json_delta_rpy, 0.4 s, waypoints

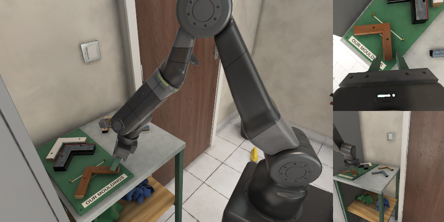R 566 177 62, 37 27 -89, 59 -81 0, 43. Base. Camera 89 518 633, 48 -69 -54, -82 -57 -2

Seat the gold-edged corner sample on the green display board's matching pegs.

{"arm": {"position": {"x": 42.3, "y": -62.7, "z": 28.7}, "rotation": {"roll": 0.5, "pitch": -0.4, "yaw": 1.4}}, "base": {"forward": -0.1, "left": -0.2, "turn_left": 0.0}}
